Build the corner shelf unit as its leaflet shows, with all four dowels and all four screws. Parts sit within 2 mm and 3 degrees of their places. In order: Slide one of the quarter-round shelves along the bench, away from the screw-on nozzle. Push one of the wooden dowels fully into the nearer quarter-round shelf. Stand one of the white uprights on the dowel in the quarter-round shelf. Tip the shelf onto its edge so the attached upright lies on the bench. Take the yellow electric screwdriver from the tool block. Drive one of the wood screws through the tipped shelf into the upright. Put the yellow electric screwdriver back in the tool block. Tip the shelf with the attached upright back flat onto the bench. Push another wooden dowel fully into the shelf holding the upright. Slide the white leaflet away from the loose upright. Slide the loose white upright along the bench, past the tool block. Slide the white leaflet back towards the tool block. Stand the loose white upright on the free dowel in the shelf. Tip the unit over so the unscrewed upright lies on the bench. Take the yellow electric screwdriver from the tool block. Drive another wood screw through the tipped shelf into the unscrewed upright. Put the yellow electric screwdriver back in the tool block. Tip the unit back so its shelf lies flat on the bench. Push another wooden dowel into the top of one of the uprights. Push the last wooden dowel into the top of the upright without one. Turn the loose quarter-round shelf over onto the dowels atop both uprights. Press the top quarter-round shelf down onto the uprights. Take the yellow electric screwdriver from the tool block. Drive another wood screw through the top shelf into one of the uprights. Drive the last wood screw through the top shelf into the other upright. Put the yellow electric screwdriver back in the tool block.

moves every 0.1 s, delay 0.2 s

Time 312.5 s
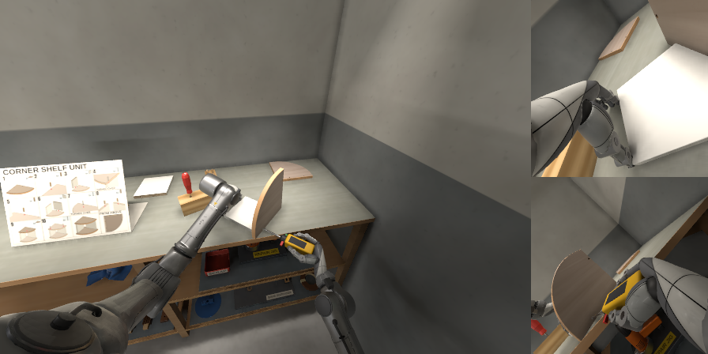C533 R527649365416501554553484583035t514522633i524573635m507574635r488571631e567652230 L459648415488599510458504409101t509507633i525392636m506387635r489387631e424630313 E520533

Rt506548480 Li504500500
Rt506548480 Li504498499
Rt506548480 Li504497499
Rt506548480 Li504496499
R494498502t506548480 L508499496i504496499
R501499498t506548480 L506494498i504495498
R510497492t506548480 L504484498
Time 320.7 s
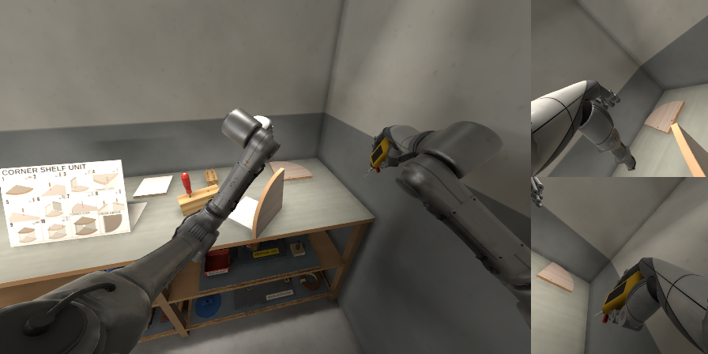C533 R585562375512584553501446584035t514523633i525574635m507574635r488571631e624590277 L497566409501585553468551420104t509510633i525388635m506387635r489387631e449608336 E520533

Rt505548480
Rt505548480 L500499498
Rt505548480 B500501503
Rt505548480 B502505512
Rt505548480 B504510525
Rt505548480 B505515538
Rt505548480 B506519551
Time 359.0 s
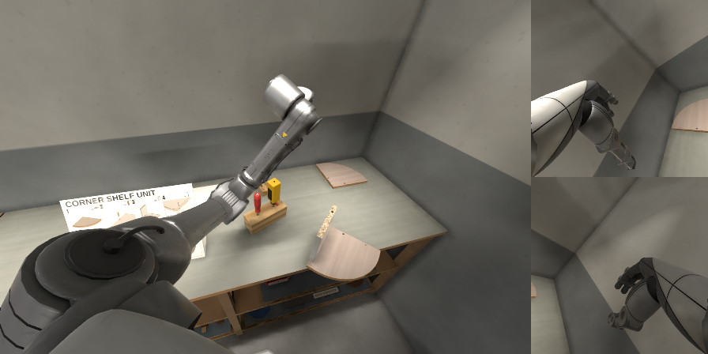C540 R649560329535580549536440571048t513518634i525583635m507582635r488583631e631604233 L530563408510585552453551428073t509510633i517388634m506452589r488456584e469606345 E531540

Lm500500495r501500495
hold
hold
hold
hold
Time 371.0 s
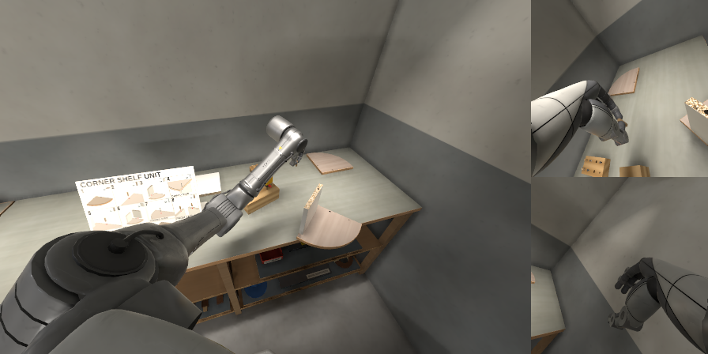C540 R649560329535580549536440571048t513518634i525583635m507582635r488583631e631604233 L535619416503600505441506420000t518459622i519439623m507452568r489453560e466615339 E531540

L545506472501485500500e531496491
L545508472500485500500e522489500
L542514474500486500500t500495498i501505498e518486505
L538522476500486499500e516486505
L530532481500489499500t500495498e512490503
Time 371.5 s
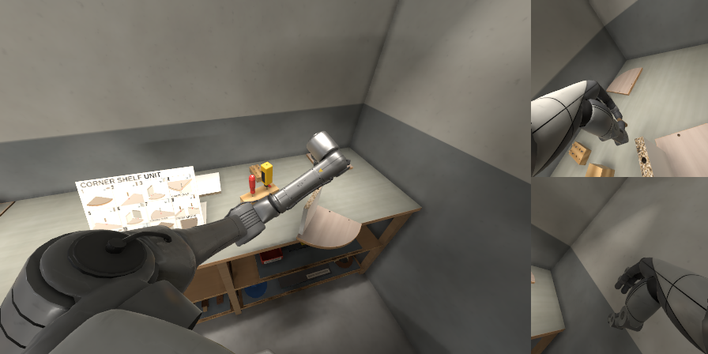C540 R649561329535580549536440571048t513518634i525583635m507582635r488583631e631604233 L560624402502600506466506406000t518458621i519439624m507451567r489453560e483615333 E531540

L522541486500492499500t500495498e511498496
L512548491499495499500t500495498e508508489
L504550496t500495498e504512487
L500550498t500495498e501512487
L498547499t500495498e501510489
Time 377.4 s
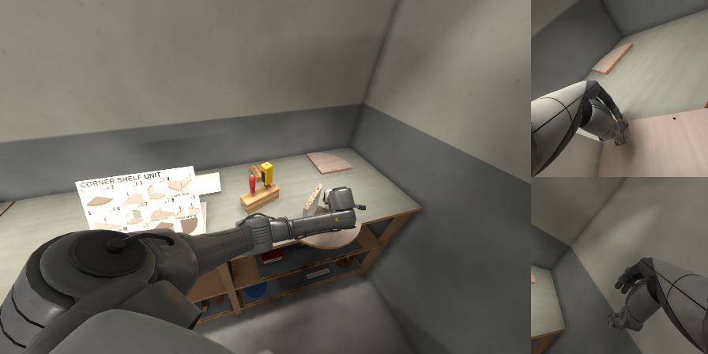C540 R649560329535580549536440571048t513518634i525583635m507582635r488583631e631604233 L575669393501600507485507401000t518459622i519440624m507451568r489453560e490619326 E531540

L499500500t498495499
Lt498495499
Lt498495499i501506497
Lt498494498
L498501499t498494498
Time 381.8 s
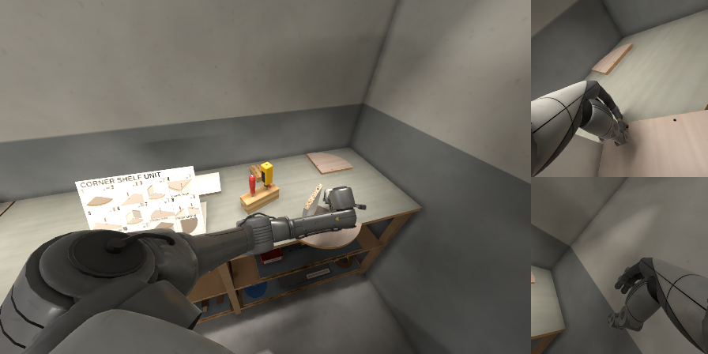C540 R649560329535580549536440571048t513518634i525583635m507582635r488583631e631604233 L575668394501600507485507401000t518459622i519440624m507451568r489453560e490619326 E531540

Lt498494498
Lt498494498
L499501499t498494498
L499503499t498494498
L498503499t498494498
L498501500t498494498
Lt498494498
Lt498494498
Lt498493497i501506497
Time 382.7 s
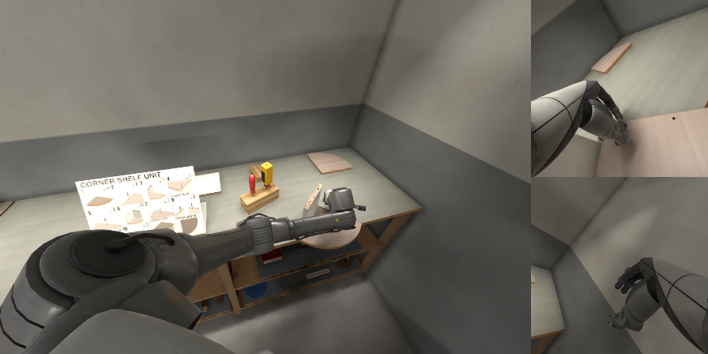C540 R649560329535580549536440571048t513518634i525583635m507582635r488583631e631604233 L575670394501600507485507401000t518459622i519440624m507451568r489453560e490619325 E531540

Lt499491496i502509496
L499500499t499490496
Lt499490497
L499501499t499490497
Lt499490496i500508496
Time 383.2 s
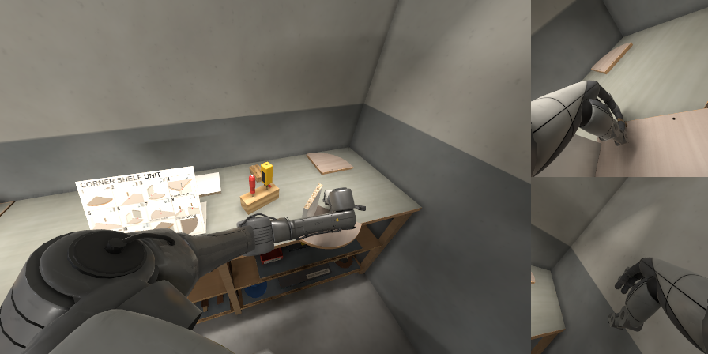C540 R649560329535580549536440571048t513518634i525583635m507582635r488583631e631604233 L575670394501600507485507401000t518459622i520440624m507451568r489453560e490619325 E531540

Lt499490496
Lt499490496
Lt499491497
Lt499493497i501507497
Lt500498499i501502499
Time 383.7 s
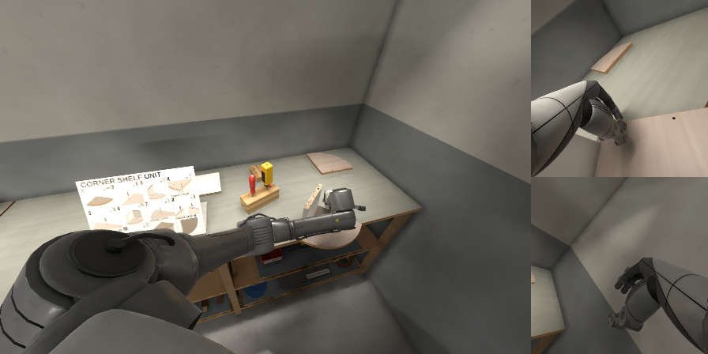C540 R649560329535580549536440571048t513518634i525583635m507582635r488583631e631604233 L575670394501600507485507401000t518459622i519440623m507451568r489453560e491619325 E531540

Lt500501500i500499500
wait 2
L498499500t500501500i500499500
Lt500503500i500497500
Lt499506500i499494500m500501504r500501503
Li499495500m500502507r500501505
Lt499502500m500502508r500501506
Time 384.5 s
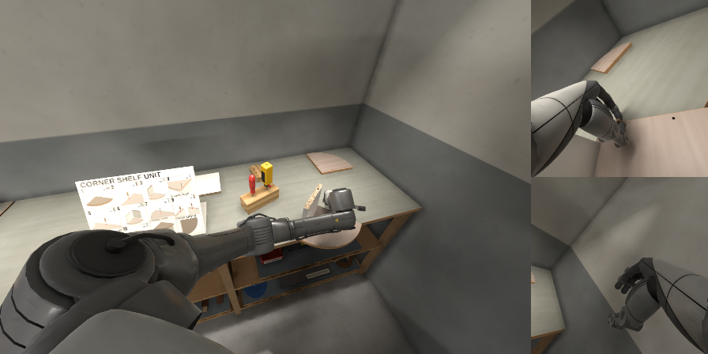C540 R649560329535580549536440571048t513518634i525583635m507582635r488583631e631604233 L575670394501600507485507401002t518462622i519437624m507451568r489453560e491619325 E531540

Lm500501508r500501506
Lm500500502r501501505
Lm500500502r501502504
Li500501500m500500502
Lr500501502
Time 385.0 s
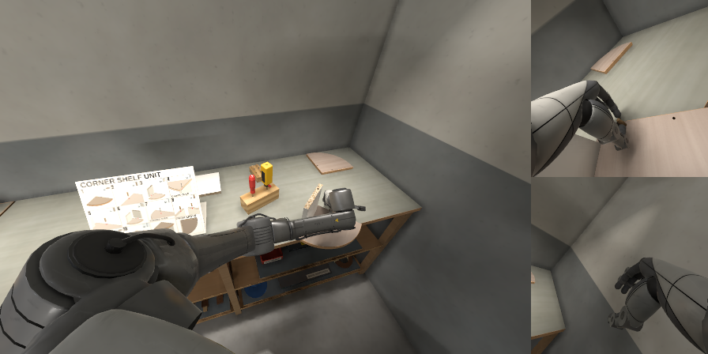C540 R649560329535580549536440571048t513518634i525583635m507582635r488583631e631604233 L575670394501600507485507401006t517465622i518432624m507454577r489456570e491619325 E531540

L498498499
L498492499m500499501
L499487499
L499487500
L499491501
L500495508
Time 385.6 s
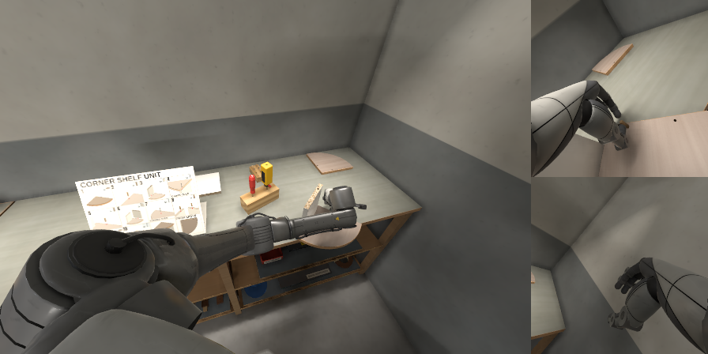C540 R649560329535580549536440571048t513518634i525583635m507582635r488583631e631604233 L575667393501600507485507401006t517465622i518433624m507453580r489457571e490619326 E531540

L502498513e509487508
L501500510e508489506
L499502504e505495502
Le503499500
hold
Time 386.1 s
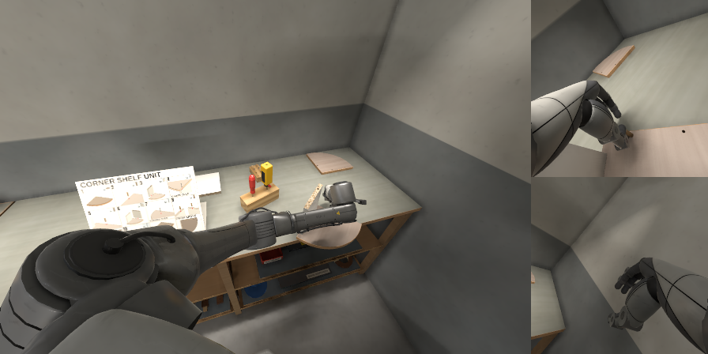C540 R649561329535580549536440571048t513518634i525583635m507582635r488583631e631604233 L576666397500600506485506401006t517465622i518433624m507453580r489457571e492615328 E531540

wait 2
L498500500
L498502500
L498505500
L499508500
L499509500t500501501
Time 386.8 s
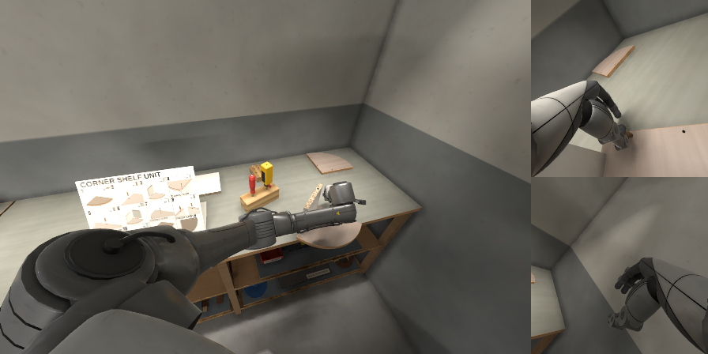C540 R649560329535580549536440571048t513518634i525583635m507582635r488583631e631604233 L576666398501600507485507401006t517465622i518433624m507453580r489457571e492615328 E531540

L499510500
L498512501t500501502
L498514501
L498515501t500500503
L498516501t500500504
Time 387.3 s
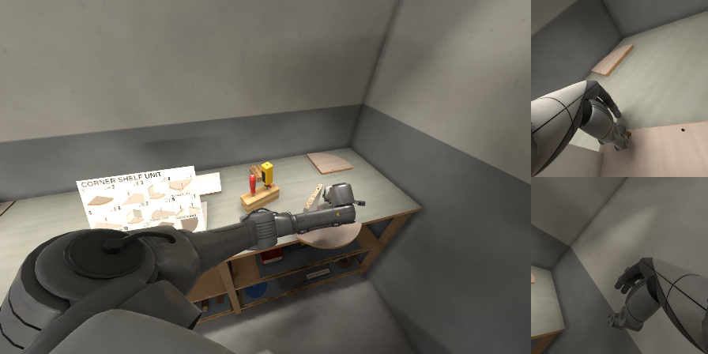C540 R649560330535580549536440571048t513518634i525583635m507582635r488583631e632604234 L577668399501600506485506401007t517466621i518433624m507453580r489457571e493615329 E531540

L498518501
L498520501
L498522501t500500505
hold
L498523502
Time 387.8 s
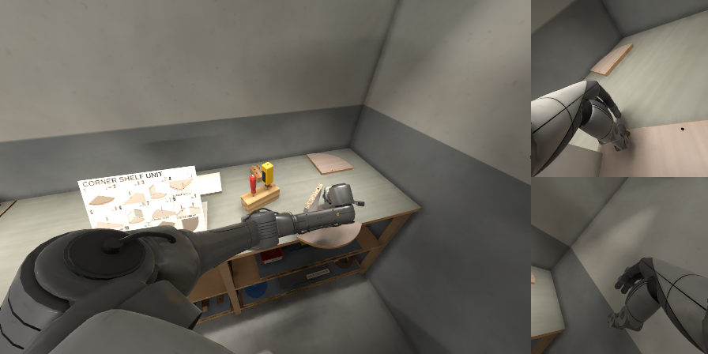C540 R649560330535579549536440571048t513518634i525583635m507582635r488583631e632605236 L578669400501600506484506401006t517466620i518433624m507453580r489457571e495615330 E531540

hold
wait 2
L498514501t498506506i499495500
L498503501t498510506i499491500
L499488501504499501500t497517505i499489499
L498471498507500500500t496522503i499489499
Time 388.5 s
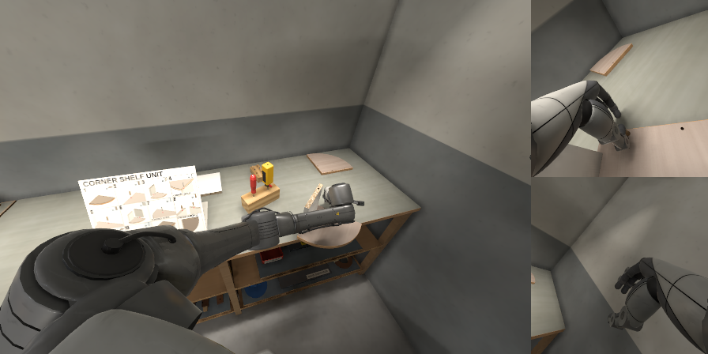C540 R649560330535580549536440571048t513518634i525583635m507582635r488583631e632604235 L577669400501600505484505401008t517466621i518431624m507453580r489457571e495615330 E531540

L497453495511500498500t496522503i499489503
L497444494513500497500t498510503i499489507e489497508
L498446495514500498500t499506505i500491508e493494509
L499451497513500499500t500499503i500495505
L499463499510500499500t500500502
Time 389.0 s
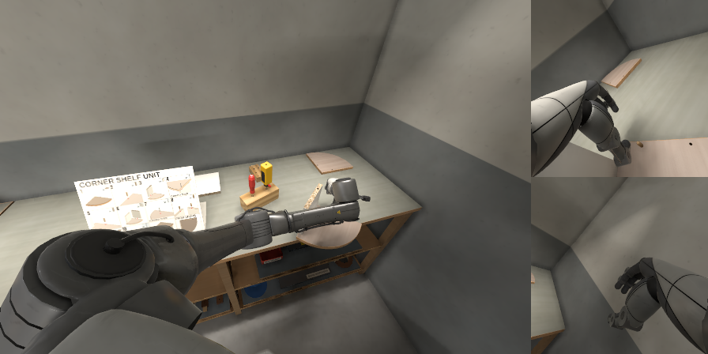C540 R648560329535580549536440571048t513518634i525583635m507582635r488583631e631604233 L576649398503598521485521404042t512491628i516412629m507453580r489457571e487615331 E531540

L499474499507500499500t500498500
L499486499t500499500
hold
hold
hold
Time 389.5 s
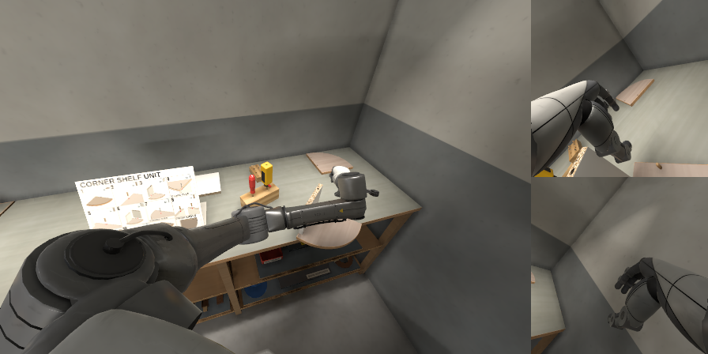C540 R649560329535580549536440571048t513518634i525583635m507582635r488583631e631604233 L576635398505594534485534407043t512490631i516409632m507453580r489457571e486615332 E531540

hold
hold
L495491498499503499500
L492482495498506499500
L487470493497510498500e481496512
L484462491497514498500e475494516
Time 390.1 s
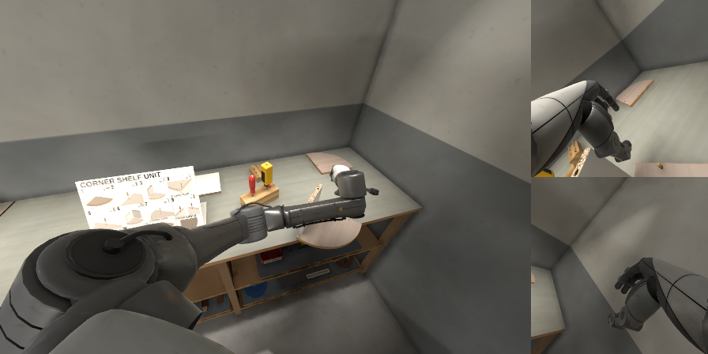C540 R649560329535580549536440571048t513518634i525583635m507582635r488583631e631604233 L575632397506594533483534407042t512489631i516409632m507453580r489457571e485615333 E531540

L480455490498517497500e471493517
L478453489499518497500e470491517
L477452489502517498500e470489517
L475453490504516498500e469488516
L474455489506516498500e467488514
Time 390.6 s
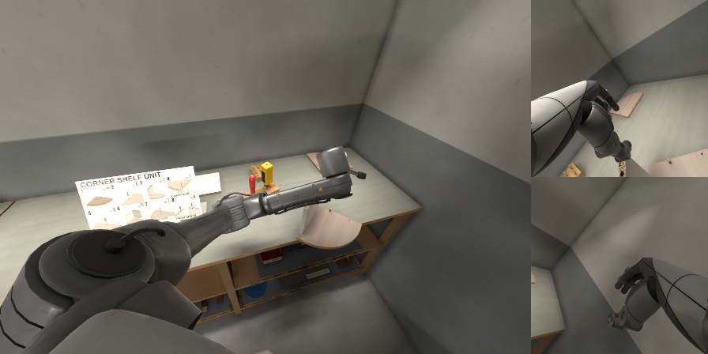C540 R649560329535580549536440571048t513518634i525583635m507582635r488583631e631604233 L566609391519594528457533416042t512490631i516409632m507453580r489457571e468611342 E531540

L472456488508515498500e466487512
L472458487508514498500
L474462488508513498500
L480470491507510499500
L486480494505507499500
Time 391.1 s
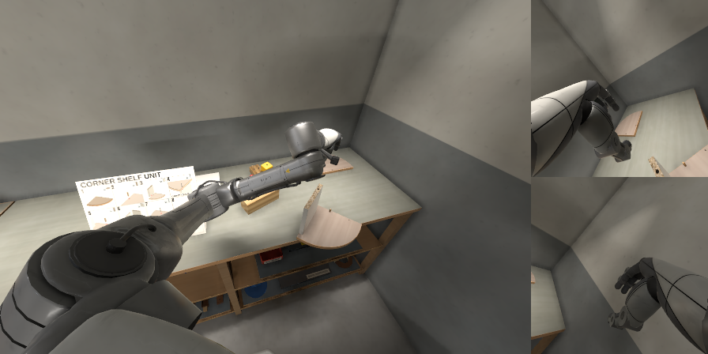C540 R649561329535580549536440571048t513518634i525583635m507582635r488583631e631604233 L555588386530590533440544434042t512490631i516409632m507453580r489457571e454606347 E531540

L493490496
hold
L499499499500500500500
hold
hold
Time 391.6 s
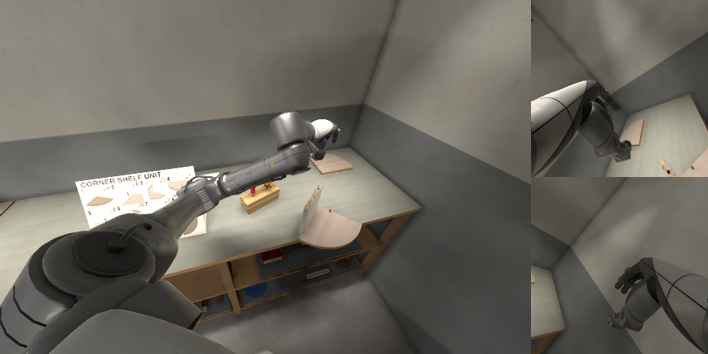C540 R649561329535580549536440571048t513518634i525583635m507582635r488583631e631604233 L550581384534587536435549442042t512490631i516409632m507453580r489457571e446603348 E531540

B500501504
B501504511
B503506519
B504509526
B505512534
B506514541
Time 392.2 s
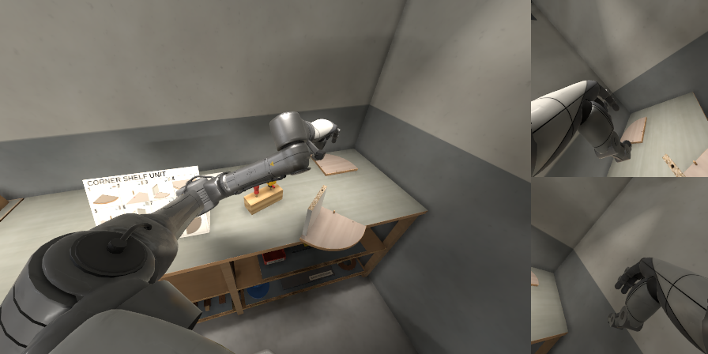C540 R649561329535580549536440571048t513518634i525583635m507582635r488583631e631605234 L550581384533587536435549442042t512490631i516409632m507453580r489457571e445603349 E531540

B507516548
B508519554
B508521560
B509523566
B509524571
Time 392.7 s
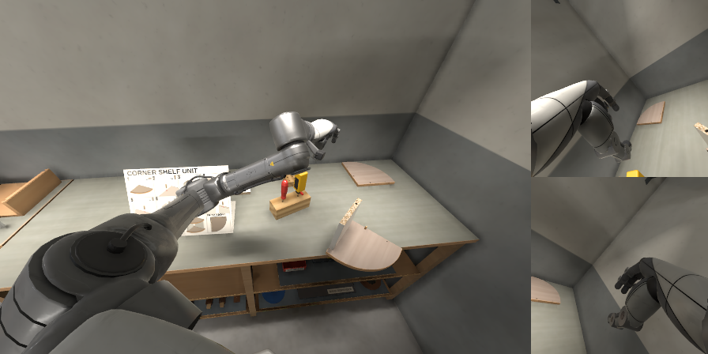C540 R649561329535580549536440571048t513518634i525583635m507582635r488583631e631604233 L550581384533587536435549442042t512490631i516409632m507453580r489457571e445603349 E531540

B510526575
B510527579
B510528581
B510529583
B511529584
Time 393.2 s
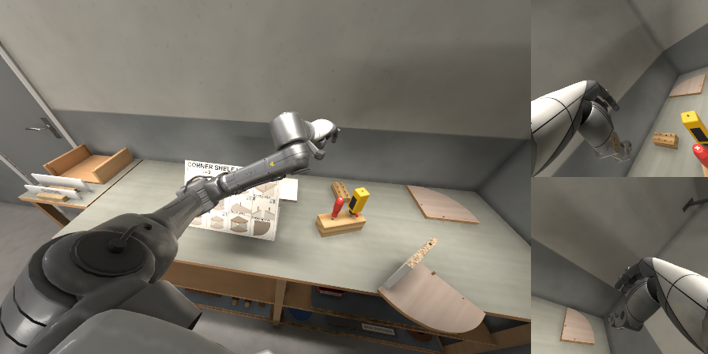C540 R649561329535580549536440571048t513518634i525583635m507582635r488583631e631604233 L550581384533587536435549442042t512490631i516409632m507453580r489457571e445603348 E531540

B511529584
B511529585
B511529584
B510528582
B510528580
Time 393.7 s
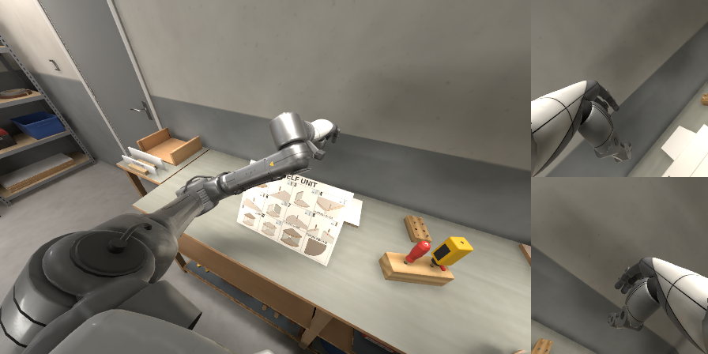C541 R649561329535580549536440571048t513518634i525583635m507582635r488583631e631604233 L550581384533587536435549442042t512490631i516409632m507453580r489457571e445603348 E531540

B510527576
B510525572
B509523568
B508522563
B508520557
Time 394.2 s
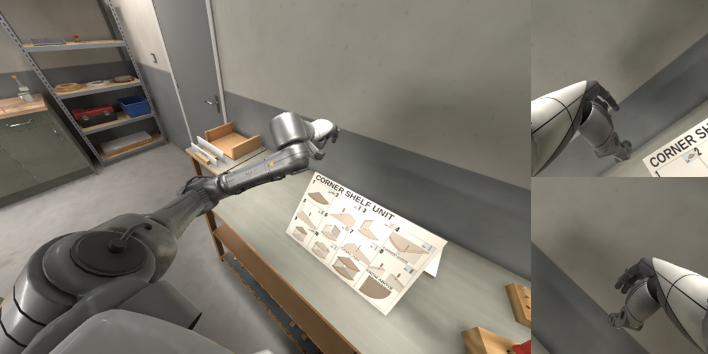C541 R649560329535580549536440572048t513518634i525583635m507582635r488583631e632604233 L550581384534587536435549442042t512490631i516409632m507453580r489457571e446603348 E531540

B507517552
B506515545
B505513538
B505510530
B503508523
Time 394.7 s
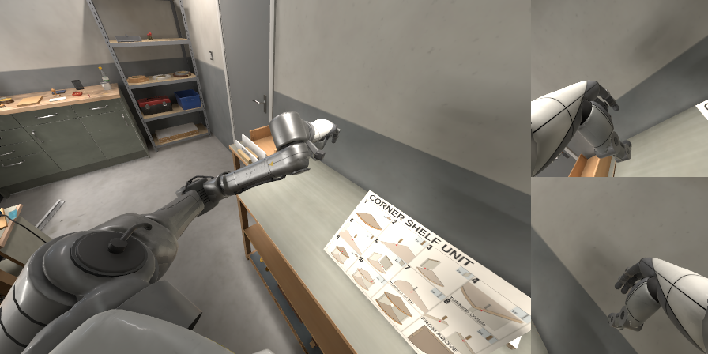C541 R649560329535580549536440572048t513518634i525583635m507582635r488583631e632604233 L550581384534587536435549442042t512490631i516409632m507453580r489457571e446603348 E531540

B502505515
hold
hold
hold
hold
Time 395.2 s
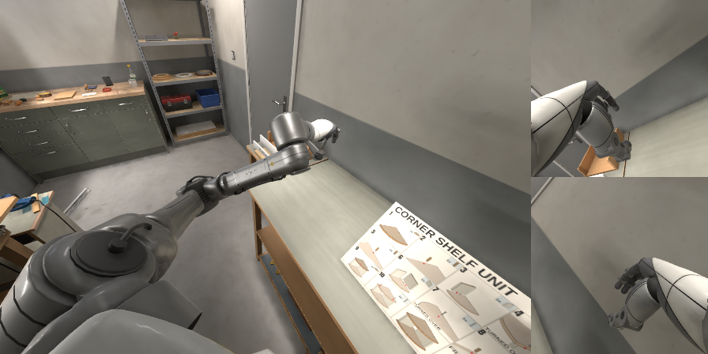C541 R649560329535580549536440572048t513518634i525583635m507582635r488583631e632604233 L550581384534587536435549442042t512490631i516409632m507453580r489457571e446603348 E531540

hold
hold
E496501
E477504
E447509
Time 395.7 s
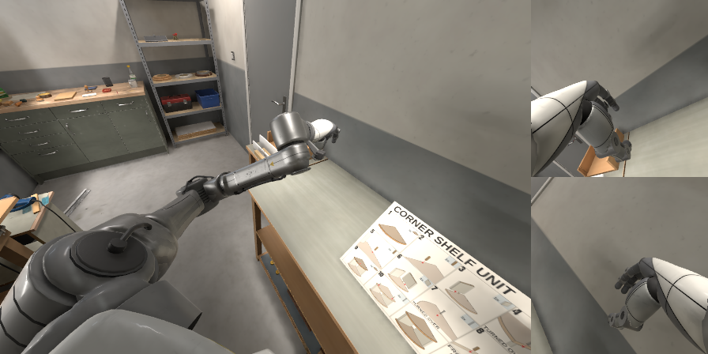C540 R649561329535580549536440571048t513518634i525583635m507582635r488583631e631604233 L550581384534587536435549442042t512490631i516409632m507453580r489457571e446603348 E531540

E413514
E383519
E363523
E355525
E360524
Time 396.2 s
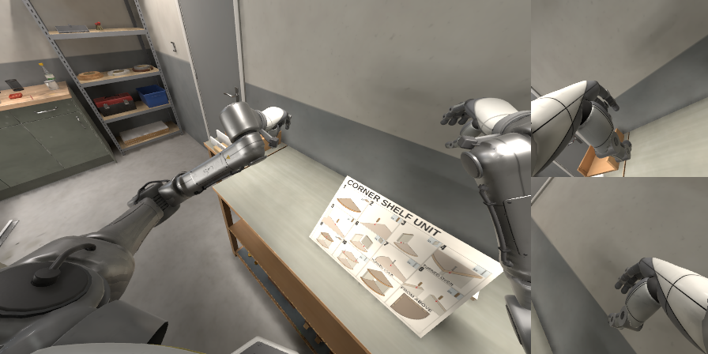C544 R602559378515580559507440580048t513518634i525583635m507582635r488583631e621603282 L490580392518587546461549422042t512490631i516409632m507453580r489457571e406602321 E509543

E379520
E408515
E444509
hold
hold
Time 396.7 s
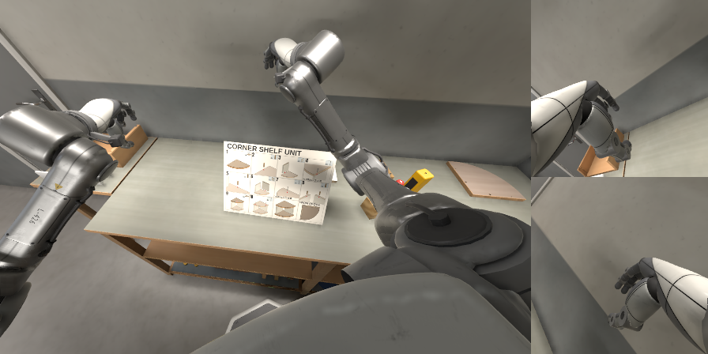C550 R497557411478580556459440569048t513518634i525583635m507582635r488583631e568601344 L397578357488587548513549414042t512490631i516409632m507453580r489457571e371600251 E474549

hold
hold
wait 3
Lt500502501i501497502m499500505r500500501
Lt498508503i503490504m499499522r500501514
Lt497515503i505485504m498477545r499491539
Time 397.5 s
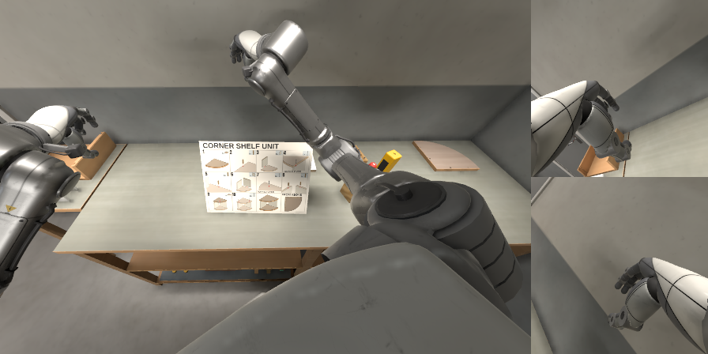C551 R480557410472580554453440565048t513518634i525583635m507582635r488583631e557601350 L386578347483587546522549416043t512490631i516408632m507453581r489457572e370599238 E468550

Lt497515502i506487502m500443548r498452557
Lt498512500i506489499m501439532r498434545
Lt499506499r501441519
Lm501482500r501474501
Lr501489498
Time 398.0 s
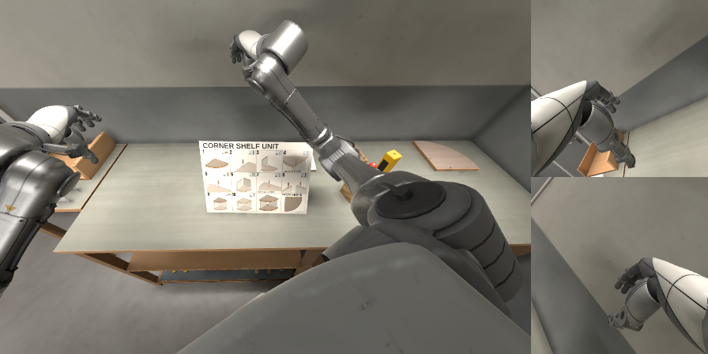C551 R480557410472580554453440565048t513518634i525583635m507582635r488583631e557601350 L386578347483587546522549416098t509508634i524389635m506398636r488406633e370599238 E468550

L501500499500500499500t500498500i500501500m500501499r500500499
L506504502497501496500t501495501i500505501m500507500r500504499
L512508506493502493500t501492500i500508500m500510500r500509500
L516512509490502490500t502490500i500510500m500511500r500510500
L519514510489503487500t502489500i500510500m500511500r500511500
